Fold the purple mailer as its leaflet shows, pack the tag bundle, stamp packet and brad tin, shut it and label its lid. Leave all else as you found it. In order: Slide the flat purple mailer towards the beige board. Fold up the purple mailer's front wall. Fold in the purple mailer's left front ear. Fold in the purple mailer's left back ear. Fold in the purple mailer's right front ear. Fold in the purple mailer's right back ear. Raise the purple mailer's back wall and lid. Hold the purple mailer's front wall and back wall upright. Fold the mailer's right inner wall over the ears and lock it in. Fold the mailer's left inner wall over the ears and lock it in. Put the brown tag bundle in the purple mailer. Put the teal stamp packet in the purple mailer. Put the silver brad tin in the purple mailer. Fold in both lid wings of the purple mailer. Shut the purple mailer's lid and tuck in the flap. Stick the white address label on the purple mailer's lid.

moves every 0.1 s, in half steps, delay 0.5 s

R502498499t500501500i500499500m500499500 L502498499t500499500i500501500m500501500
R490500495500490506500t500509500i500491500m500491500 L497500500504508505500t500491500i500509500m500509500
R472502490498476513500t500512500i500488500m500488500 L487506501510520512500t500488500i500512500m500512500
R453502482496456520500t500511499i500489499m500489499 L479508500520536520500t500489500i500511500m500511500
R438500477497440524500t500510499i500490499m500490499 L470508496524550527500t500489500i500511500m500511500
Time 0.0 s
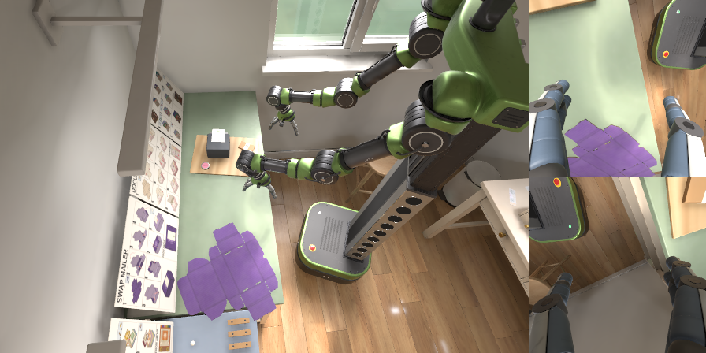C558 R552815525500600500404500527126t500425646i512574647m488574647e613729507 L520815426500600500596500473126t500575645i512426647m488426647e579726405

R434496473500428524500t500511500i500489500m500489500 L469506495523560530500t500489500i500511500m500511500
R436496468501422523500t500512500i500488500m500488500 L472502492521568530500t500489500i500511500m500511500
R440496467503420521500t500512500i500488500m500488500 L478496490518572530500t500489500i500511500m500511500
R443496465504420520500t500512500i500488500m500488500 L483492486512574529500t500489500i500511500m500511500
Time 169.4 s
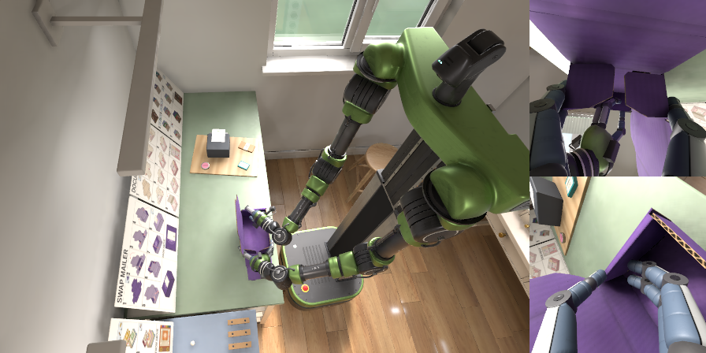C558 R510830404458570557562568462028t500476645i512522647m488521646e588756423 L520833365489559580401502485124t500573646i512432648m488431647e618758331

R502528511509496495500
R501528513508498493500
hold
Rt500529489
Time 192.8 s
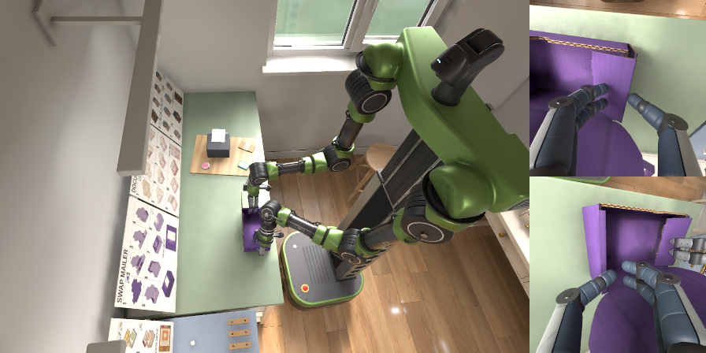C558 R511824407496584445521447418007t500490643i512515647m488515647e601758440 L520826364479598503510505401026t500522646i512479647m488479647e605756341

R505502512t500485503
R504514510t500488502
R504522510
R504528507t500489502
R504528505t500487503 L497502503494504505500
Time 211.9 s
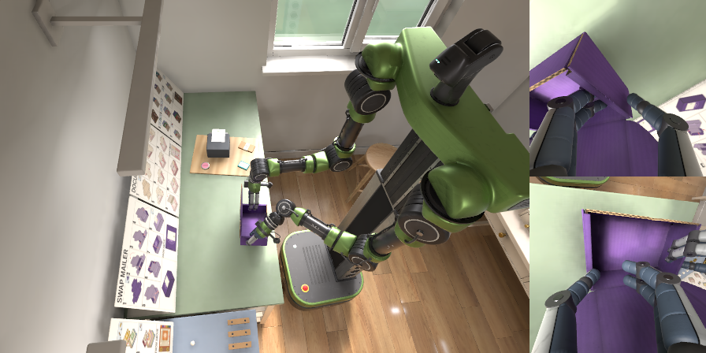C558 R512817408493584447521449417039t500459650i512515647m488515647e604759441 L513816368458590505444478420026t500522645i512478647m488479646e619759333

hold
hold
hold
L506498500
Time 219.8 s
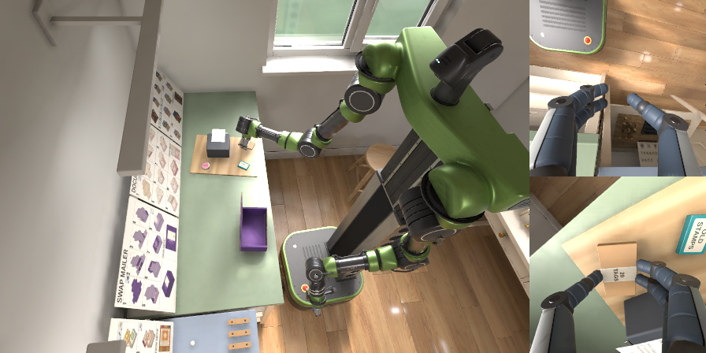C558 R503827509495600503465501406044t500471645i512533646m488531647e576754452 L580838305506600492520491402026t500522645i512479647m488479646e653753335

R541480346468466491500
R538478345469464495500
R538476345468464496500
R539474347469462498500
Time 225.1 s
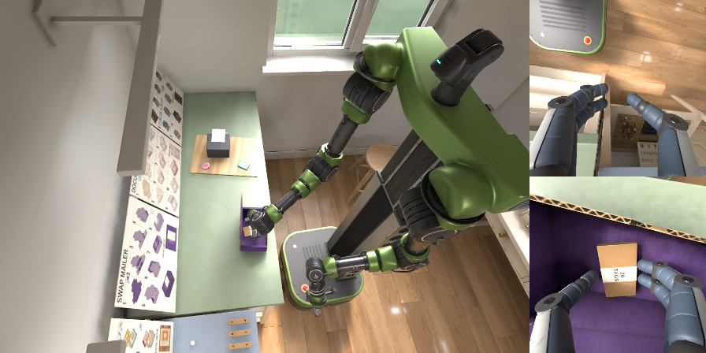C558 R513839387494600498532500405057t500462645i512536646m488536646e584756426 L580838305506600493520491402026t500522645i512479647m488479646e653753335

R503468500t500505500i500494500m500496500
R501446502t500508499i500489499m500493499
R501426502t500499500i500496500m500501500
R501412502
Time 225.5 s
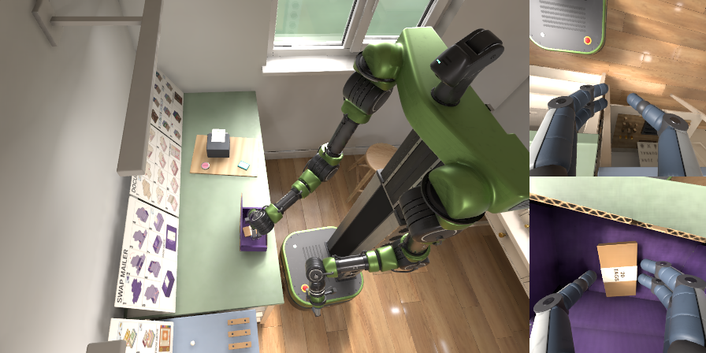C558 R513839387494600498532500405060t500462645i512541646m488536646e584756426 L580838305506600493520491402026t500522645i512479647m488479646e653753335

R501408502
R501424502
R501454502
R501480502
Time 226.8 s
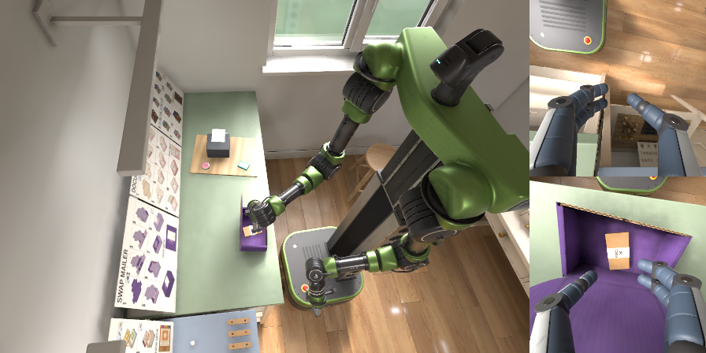C558 R513818387493600498532500405056t500463645i512536647m488536646e588757429 L580838305506600493520491402026t500522645i512479647m488479646e653753335

R507488645495546512500
R491506645498556501500
R473522643501562492500
R463534641500564484500
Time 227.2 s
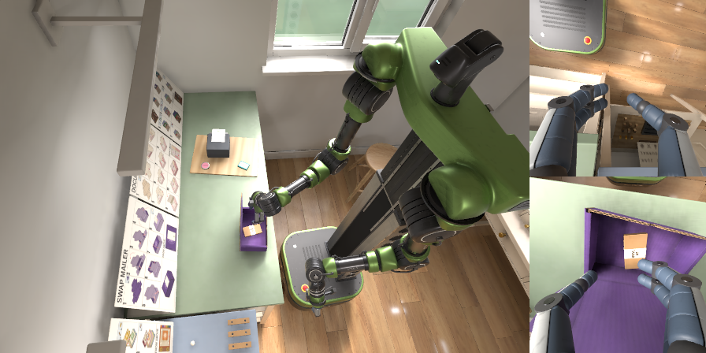C558 R516816403478597494530501405056t500463645i512536647m488536646e604758443 L580838305506600493520492402026t500522645i512479647m488479646e653753335

R453538638499560480500
R446540637499556477500
R442536635496544477500
R440532632497534479500
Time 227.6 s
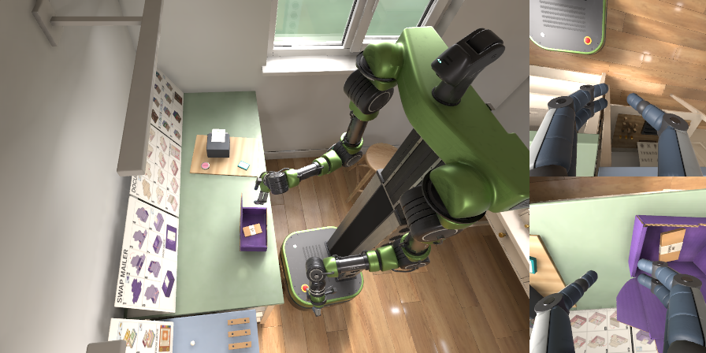C558 R517814427471596497505499400056t500463645i512536647m488536646e612758445 L580838305506600492520491402026t500522645i512479647m488479646e653753335

R443526624496524483500
R452518613497516487500
R472512599498510491500
R489508581500508494500 L503500500
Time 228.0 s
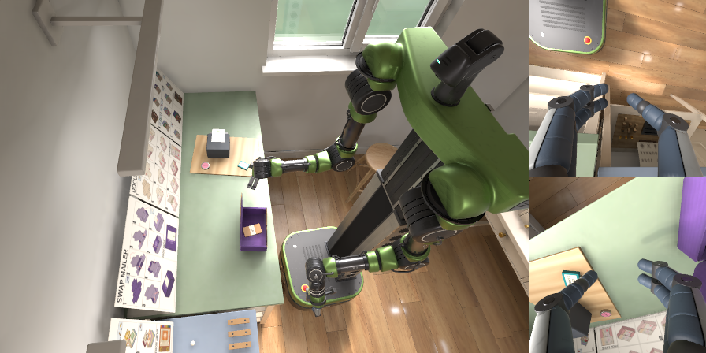C558 R509821450482598504472499404056t500463645i512536647m488536646e598758440 L580838305506600493520491402026t500522645i512479647m488479646e653753335

R499504554
hold
hold
hold
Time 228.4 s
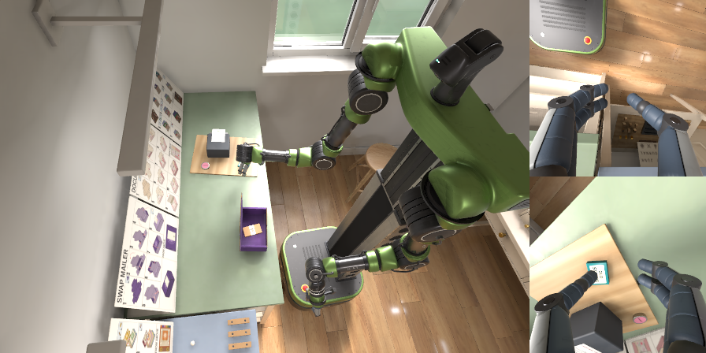C558 R502825468491600503460499409056t500463645i512536647m488536646e584757442 L580838305506600493520491402026t500522645i512479647m488479646e653753335

hold
hold
hold
hold
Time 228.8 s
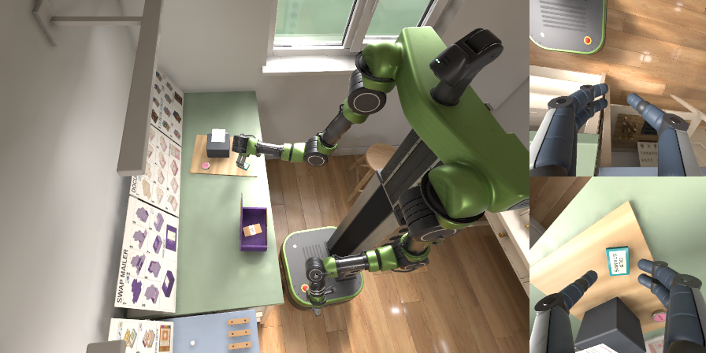C558 R500826479494600503457500410056t500463645i512536647m488536646e579756445 L580838305506600492520491402026t500522645i512479647m488479646e653753335

R503498497
hold
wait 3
R497518500
R494536500498500501500
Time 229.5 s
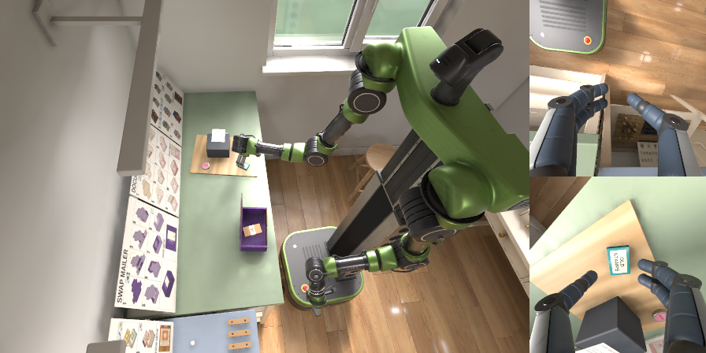C558 R500826479494600503456500410056t500463645i512536647m488536646e579756445 L580838305506600492520491402026t500522645i512479647m488479646e653753335

R494550500
R497550500
R500542500
R503532500
R503518500
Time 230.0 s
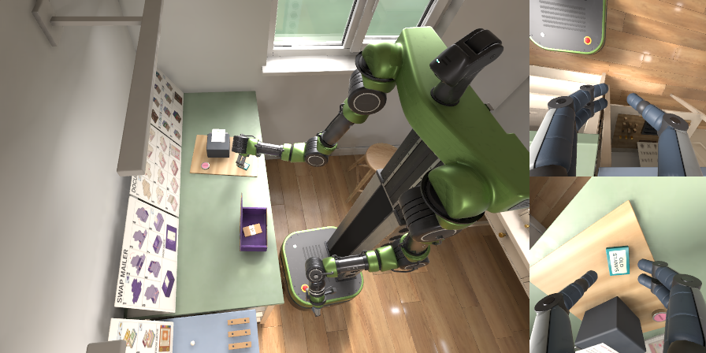C558 R500828479494600503456500410056t500463645i512536647m488536646e578756445 L580838305506600492520491402026t500522645i512479647m488479646e653753335

hold
hold
hold
hold
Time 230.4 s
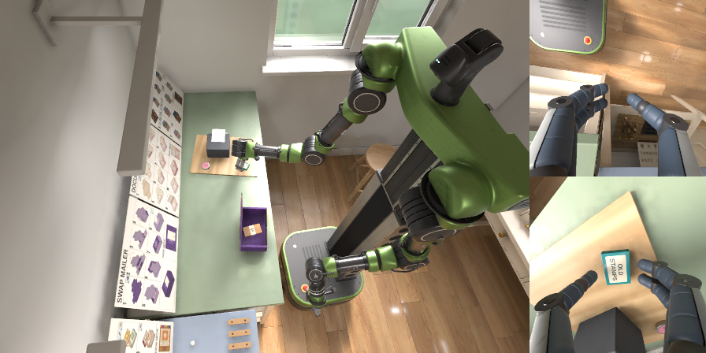C558 R499836479494600503456500410056t500463645i512536647m488536646e576755445 L580838305506600492520491402026t500522645i512479647m488479646e653753335

Rt500505500i500495500m500495500
hold
Rm500495500
Rt500505500m500495500
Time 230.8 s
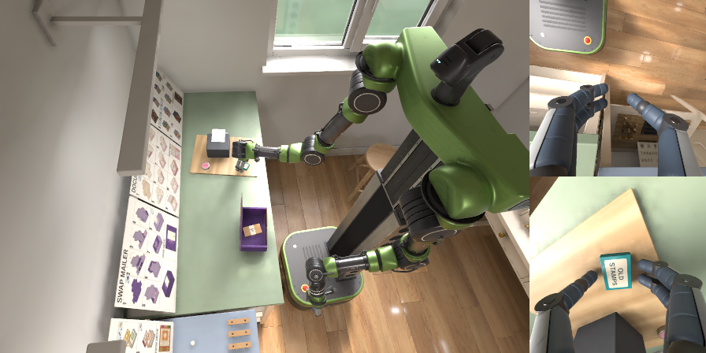C558 R499837479493600502456499410056t500462645i512536646m488536646e575755445 L580838305506600492520491402026t500522645i512479647m488479646e653753335

Rt500505500m500495500
Rt500505500i500500501m500495500
Rt500505500m500495500
Rt500505500m500495500
Rt500505500m500495500
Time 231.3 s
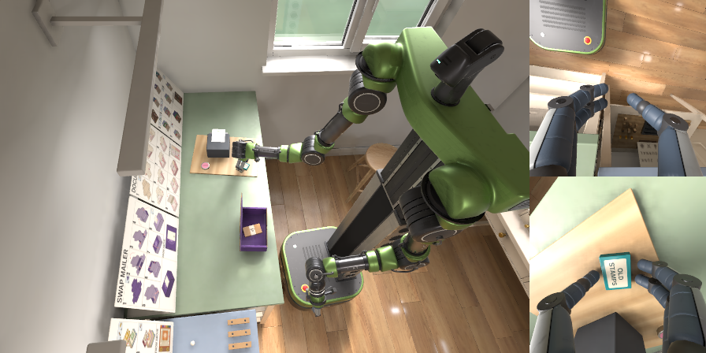C558 R499837479493600502456499410049t500466646i512535646m488531647e575755445 L580838305506600493520491402026t500522645i512479647m488479646e653753335

Rt500503499i500497499m500498499
Rt500506498i500494499m500496499
Rt500510497i500491499m500493498
R503498500i500491499
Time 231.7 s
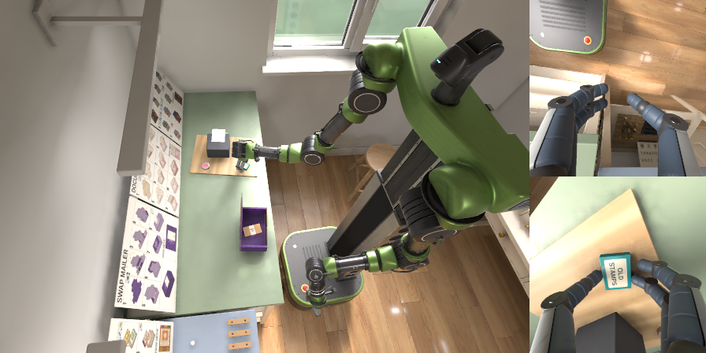C558 R499837479493600502457499410043t500471646i512536647m488526647e575755445 L580838305506600492520491402026t500522645i512479647m488479646e653753335

R503492500i500491499m500491498
R503482503t500508498i500495499m500489497
R501470502t500508498i500497500m500488497
R503456500
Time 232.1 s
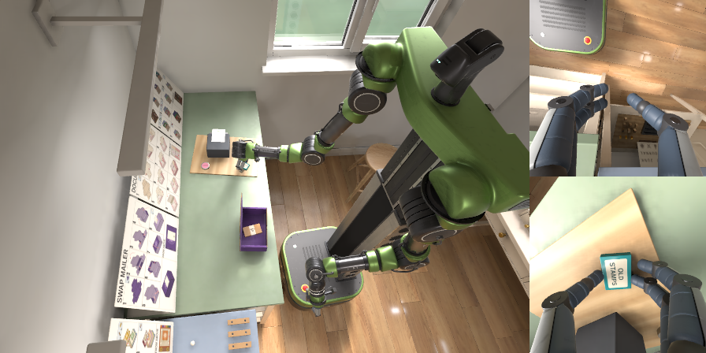C558 R499837479493600502456499410040t500473645i512535646m488525647e575755445 L580838305506600492520491402026t500522645i512479647m488479646e653753335

R502442499
R506446479504496502500
R510468441510488505500
R528488404518480511500
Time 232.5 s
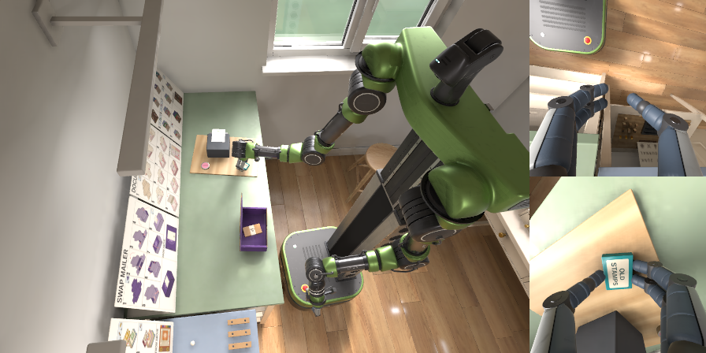C558 R499835479493600503456499410036t500474645i512528646m488526647e576755445 L580838305506600492520491402026t500522645i512479647m488479646e653753335

R551494379523478520500
R569486372521476524500
R577472372512476526500
R573460373501476520500
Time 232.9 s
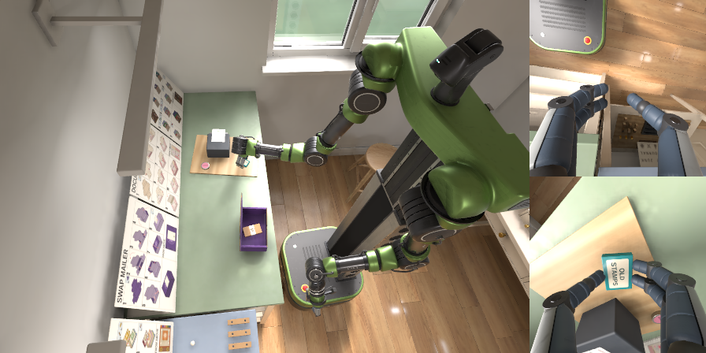C558 R499827476492600504458501409035t500474645i512528646m488526647e580756444 L580838305506600492520491402026t500522645i512479647m488479646e653753335

R566452374491476514500
R552452370483474504500
R543456367478470496500
R533462361477466488500
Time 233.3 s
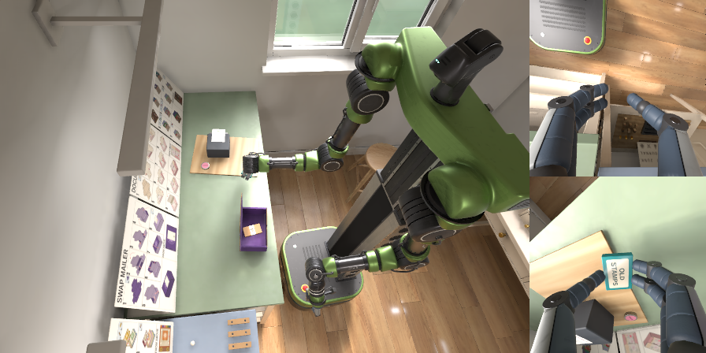C558 R508825455479597515470508405035t500474645i512528646m488526647e599758440 L580838305506600492520491402026t500522645i512479647m488479646e653753335

R520470355476462481500
R503484354482460476500
R483498356488458474500
R468516366499458477500
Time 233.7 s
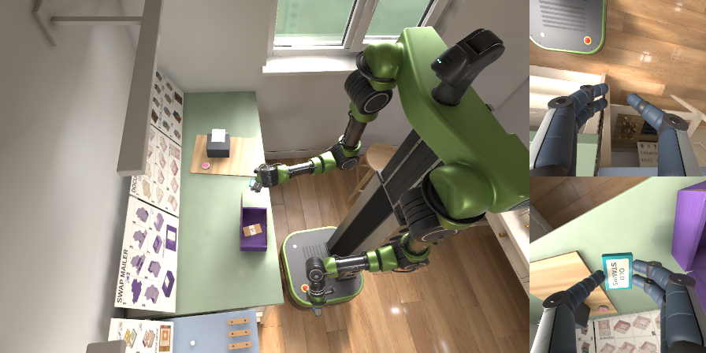C558 R517817434473596505484501401035t500474645i512528646m488526647e610758444 L580838305506600492520491402026t500522645i512479647m488479646e653753335

R455528381510460484500
R462532401516464491500
R480526416516470497500
R497516439510478499500
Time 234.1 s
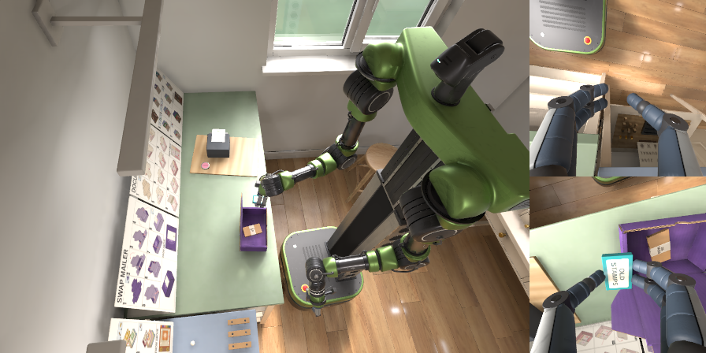C558 R519814410484598491506492401035t500474645i512528646m488526647e603758442 L580838305506600492520491402026t500522645i512479647m488479646e653753335

R505506464
R504500486501494502500
hold
R501500502
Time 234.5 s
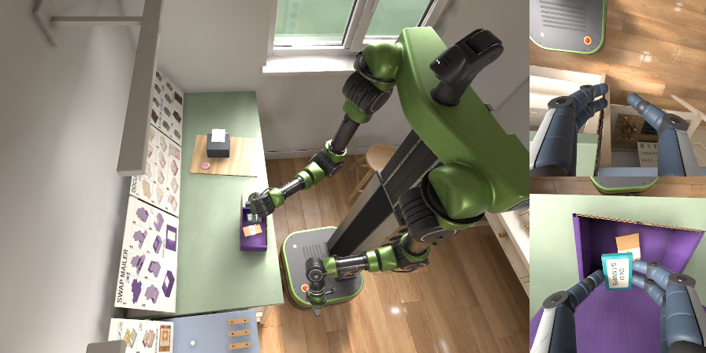C558 R513819392494600496526498404035t500474645i512528646m488526647e589757431 L580838305506600492520491402026t500522645i512479647m488479646e653753335

hold
hold
hold
hold
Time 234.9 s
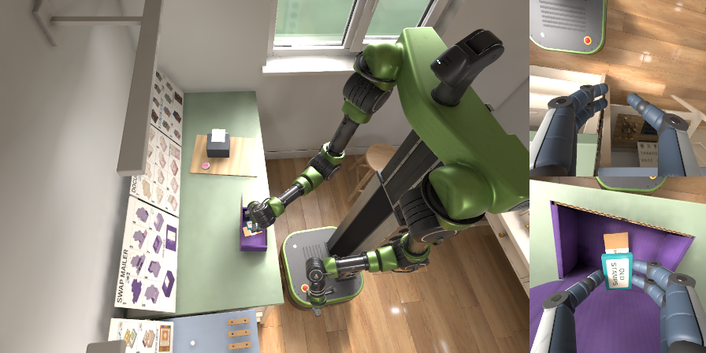C558 R513820387493600498532500405035t500474645i512528646m488526647e587757428 L580838305506600493520491402026t500522645i512479647m488479646e653753335

R503500503
hold
Rt500507499i500497499m500488497
hold
R501498502
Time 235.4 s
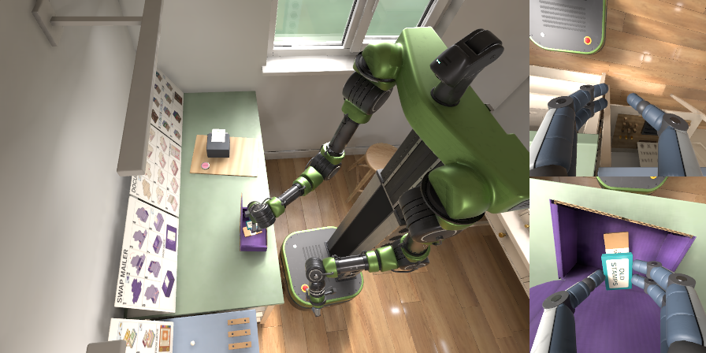C558 R513820387493600498532500405035t500474645i512528646m488526647e587757428 L580838305506600493520491402026t500522645i512479647m488479646e653753335

hold
R501502502
R506522500
R507544499
R507564499
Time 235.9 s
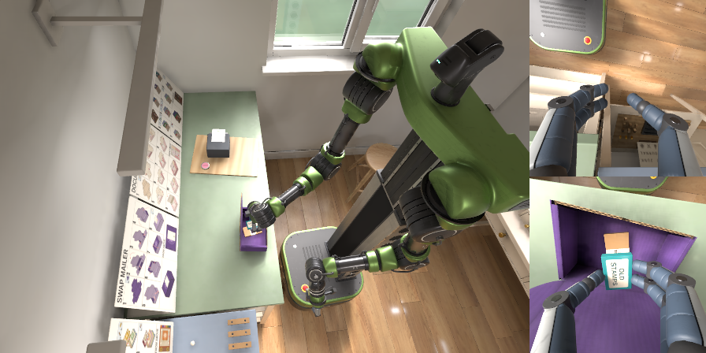C558 R513820387493600498532500405035t500473645i512527646m488525647e587757429 L580838305506600493520491402026t500522645i512479647m488479646e653753335

R504570499
R503562500
R503548500
R501528502
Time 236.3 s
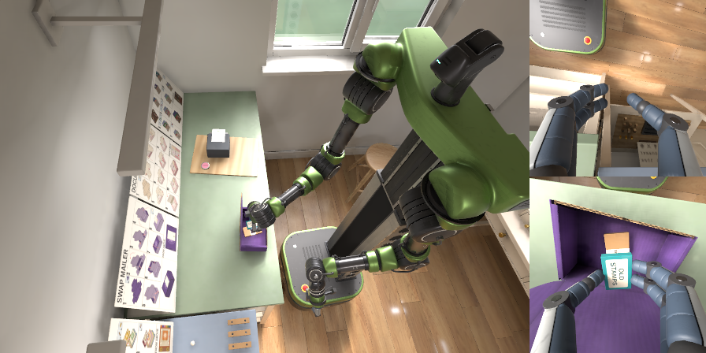C558 R513822387493600498532500405035t500473645i512527646m488525647e587757428 L580838305506600493520491402026t500522645i512479647m488479646e653753335

R501516502
hold
hold
hold
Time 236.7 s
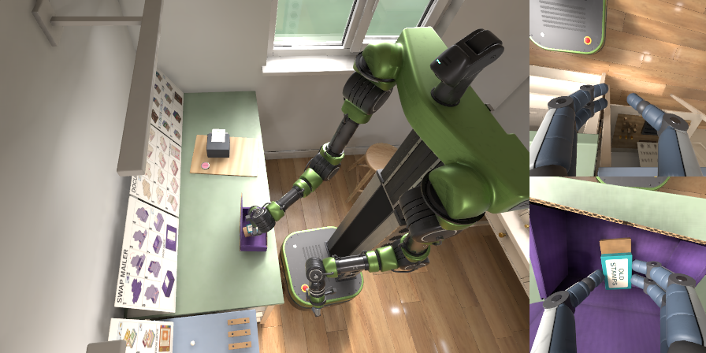C558 R514833387493600498532500405035t500473645i512527645m488525647e585756427 L580838305506600493520491402026t500522645i512479647m488479646e653753335

Rt500507499i500499500m500491498
Rt500502500m500497500
Rt500499500i500501500m500501500
Rt500498500i500502500m500502500
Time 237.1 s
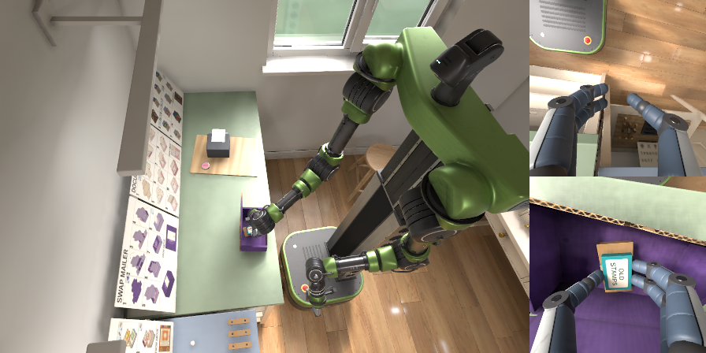C558 R514836387493600498532500405035t500473645i512527645m488525647e585756427 L580838305506600493520491402026t500522645i512479647m488479646e653753335

Rt500497500i500504500m500503500
Rt500496500i500505500m500504500
Rt500496500i500502500m500504500
Rm500504500
Ri500500501
Rt500499500
R503498500i500501501
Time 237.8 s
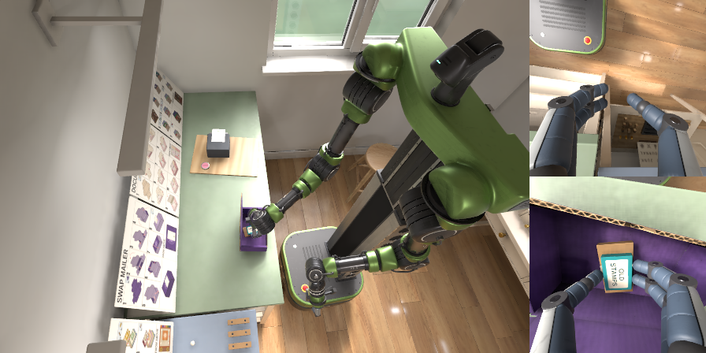C558 R514836387493600498532500405043t500470646i512531646m488528647e585756427 L580838305506600493520491402026t500522645i512479647m488479646e653753335

R503494500
R503488500
R501474502
R501458502
R501436502
R501418502
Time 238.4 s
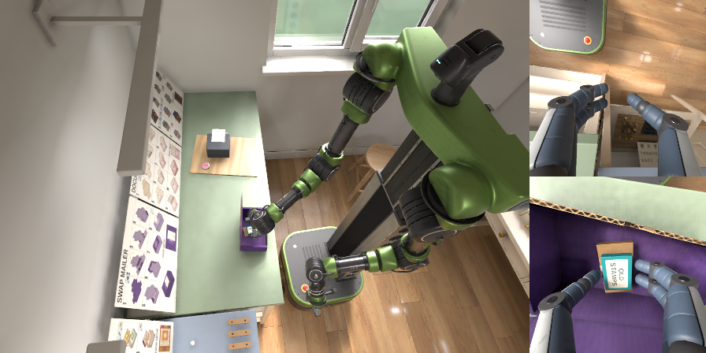C558 R514836387493600498532500405048t500467646i512532647m488532647e585756427 L580838305506600493520491402026t500522645i512479647m488479646e653753335

R501410502
R501412502
R501438502
hold
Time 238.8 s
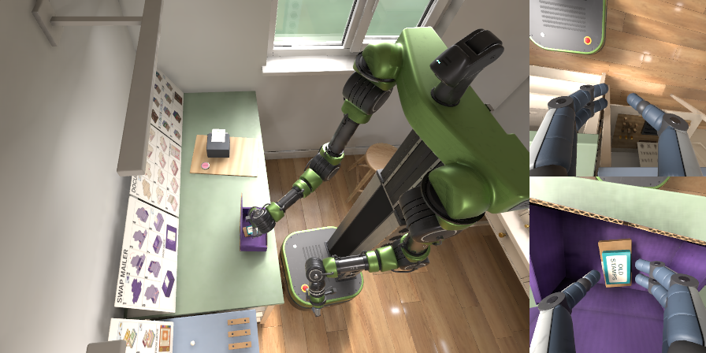C558 R514830387493600498532500405048t500467646i512532647m488532647e586756428 L580838305506600493520491402026t500522645i512479647m488479646e653753335

hold
hold
hold
hold
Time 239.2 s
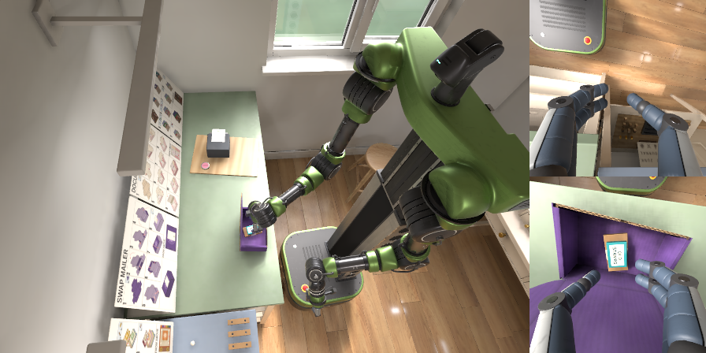C558 R514816387493600497532500405048t500467646i512532647m488532647e588757429 L580838305506600493520491402026t500522645i512479647m488479646e653753335

R488494526492498497500t500493500i500507500m500507500
R478488554485498495500
R489480591479498491500i500505500
R511474620479498491500
R527474641485496492500
R528478651492492494500
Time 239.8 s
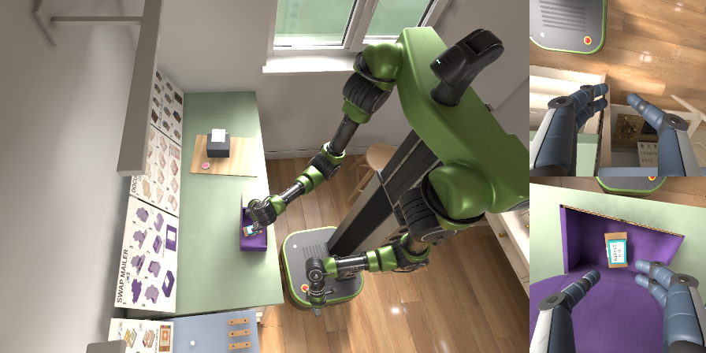C558 R514815387493600498532500405049t500466646i512533647m488532647e588757429 L580838305506600493520491402026t500522645i512479647m488479646e653753335

R508492652500484494500
R485508651505478496500
R456522641510476496500
R431532631511474498500
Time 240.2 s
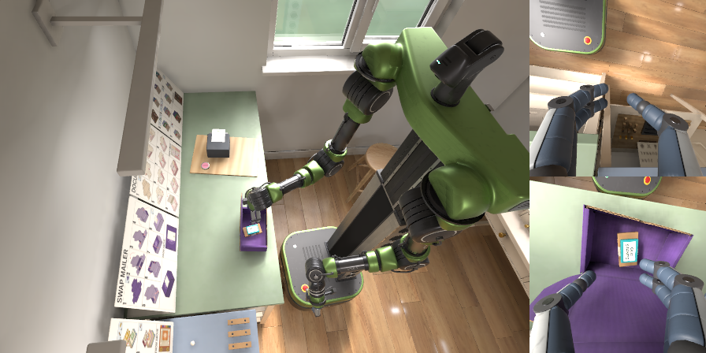C558 R513812401498599486533488406061t500460646i512538647m488539647e596758438 L580838305506600493520492402026t500522645i512479647m488479646e653753335

R407536618513474499500
R392536607511474501500
R378532595511476504500
R369526584510478505500
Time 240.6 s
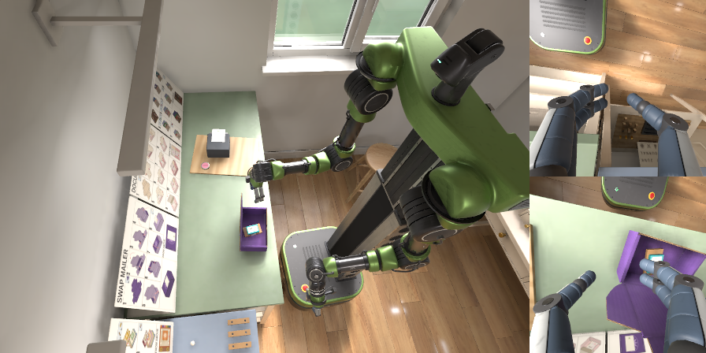C558 R514811427503599485541485410061t500460646i512538647m488539647e602758441 L580838305506600493520492402026t500522645i512479647m488479646e653753335

R362516572507482508500
R358506565505484509500
R355492559502484511500
R358482557501486513500
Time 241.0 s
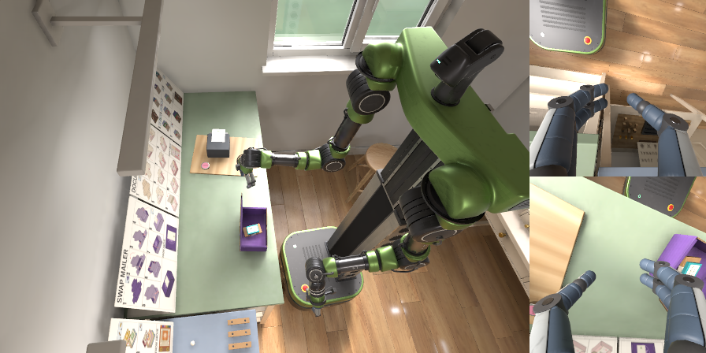C558 R499817446506599491554489416061t500460646i512538647m488539647e589758440 L580838305506600493520491402026t500522645i512479647m488479646e653753335

R370474555501488513500
R387470556501490513500
R415472558501492510500
R442476558501494510500
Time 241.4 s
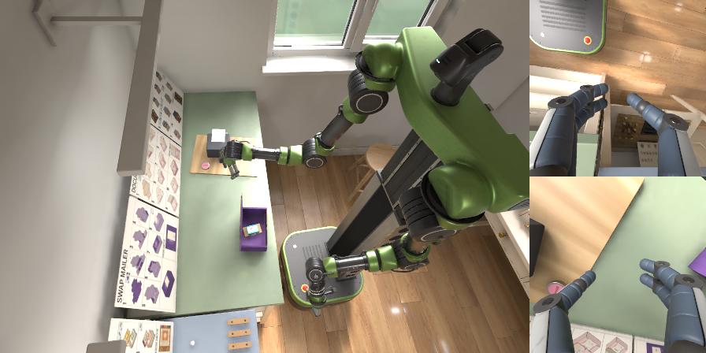C558 R476820459504600494562493422061t500460646i512538647m488539647e568753443 L580838305506600492520491402026t500522645i512479647m488479646e653753335

R469484543
R487490522501498504500
hold
hold
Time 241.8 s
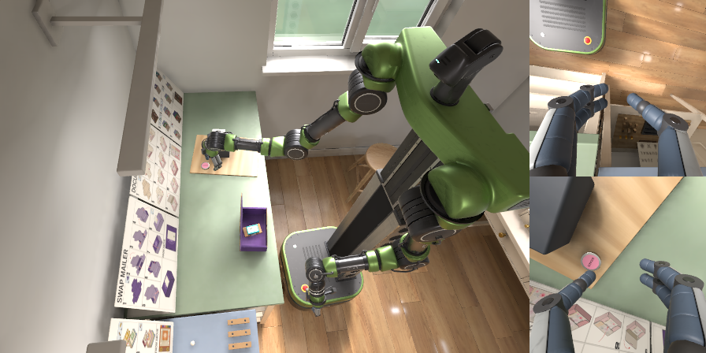C558 R457817468499600494567496426061t500460646i512538647m488539647e554746447 L580838305506600492520491402026t500522645i512479647m488479646e653753335

R502498499
hold
R503504500 L502504499
R503516500e499516498 L502518499e500518500
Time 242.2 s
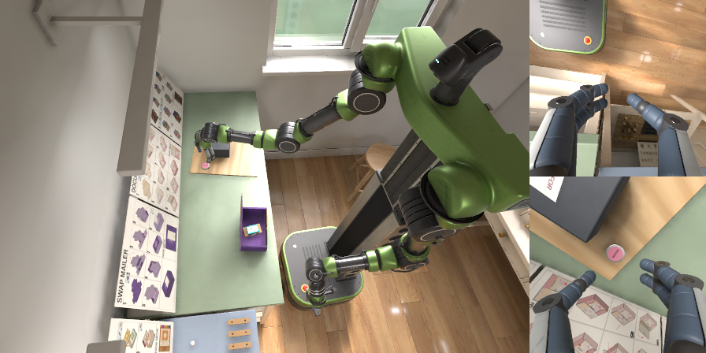C558 R449814476495600495570499428061t500460646i512538647m488539647e548741450 L580838305506600492520491402026t500522645i512479647m488479646e653753335

R503534500e497534500 L503536500e500536500
R502550499e497550500 L503552500e500550500
R502556499e497554500 L502556499e499556498
R502550499e499554498 L500552500e500556500
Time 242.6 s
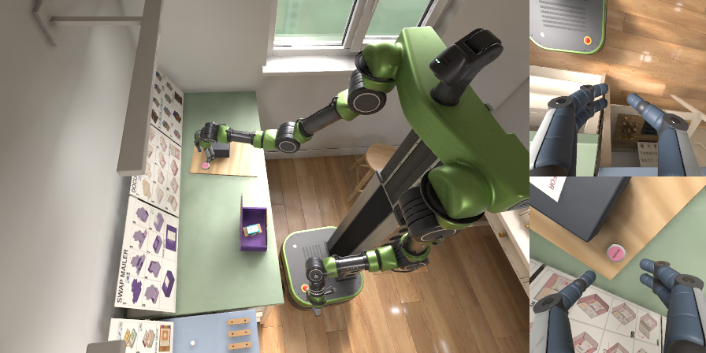C558 R449814476495600495570500428061t500460646i512538647m488539647e548741450 L580838305506600492520491402026t500522645i512479647m488479646e653753335

R502538499e500546500 L500538500e502546499
hold
L503508500
R503498500
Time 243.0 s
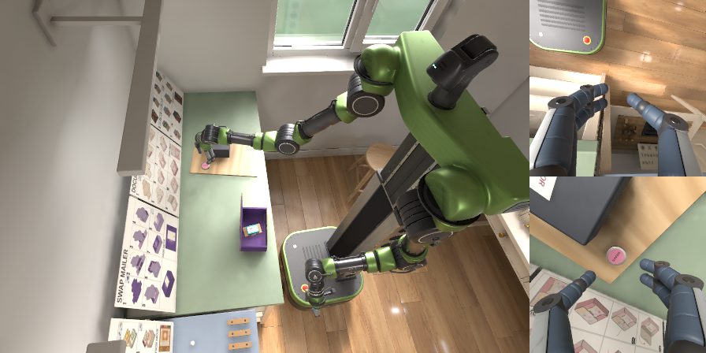C558 R449820476495600495570500428061t500460646i512538647m488539647e547748450 L580845305506600492520491402026t500522645i512479647m488479646e653760335

hold
hold
R499516498 L502500499
R494534500501500502500
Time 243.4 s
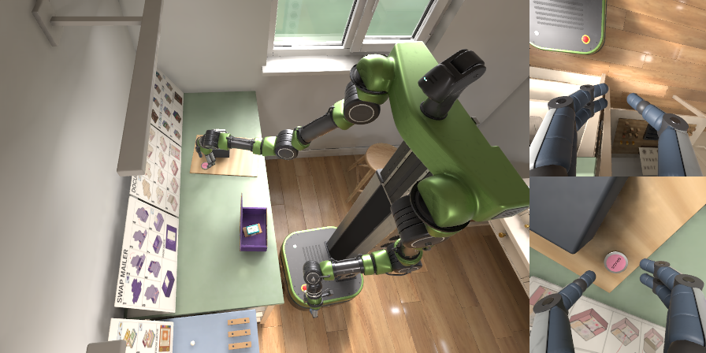C558 R449827476495600495570500428061t500460646i512538647m488539647e548754450 L580851305506600492520491402026t500522645i512479647m488479646e653765335

R494548500
R496550498
R502542499
R502530499
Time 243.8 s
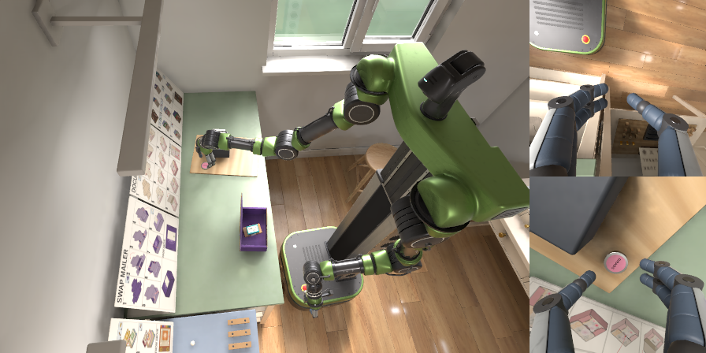C558 R449827476495600495570500428061t500460646i512538647m488539647e547754450 L580851305506600492520491402026t500522645i512479647m488479646e653765335

R503516500
hold
hold
hold
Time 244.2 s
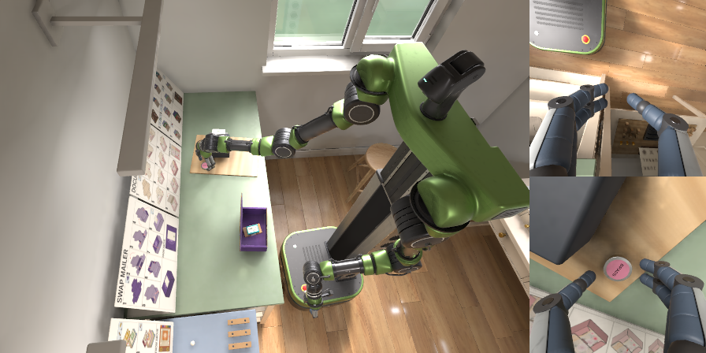C558 R448835476495600495570500428061t500460646i512538647m488539647e544751451 L580851305506600492520491402026t500522645i512479647m488479646e653765335

hold
Rt500505500i500495500m500495500
hold
Rt500505500m500495500
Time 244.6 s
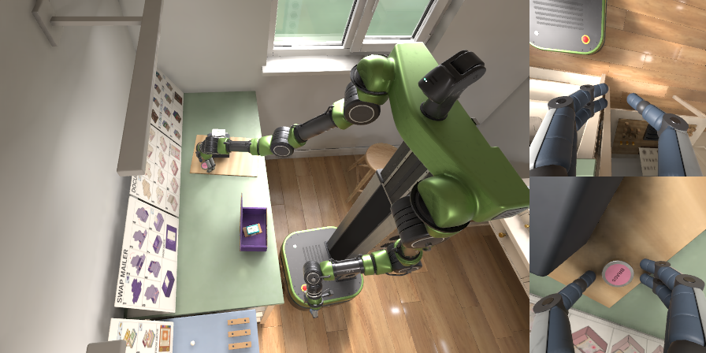C558 R448837476495600495570500428061t500460646i512539646m488539647e542750451 L580851305506600492520491402026t500522645i512479647m488479646e653765335

Rt500505500m500495500
Rt500505500m500495500
Rt500505500i500500501m500495500
Rt500505500m500494500
Rt500505500m500494500
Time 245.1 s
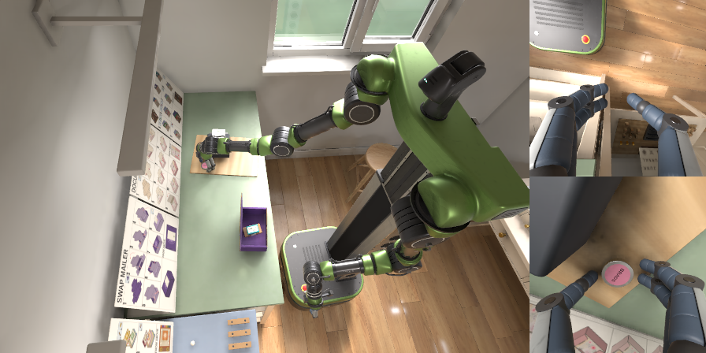C558 R448837476495600495570500428055t500464646i512538646m488535647e542750451 L580851305506600492520491402026t500522645i512479647m488479646e653765335

Rt500505500m500494500
Rt500503499i500497500m500497499
Rt500506498i500494499m500495498
Rt500510497i500491499m500492497
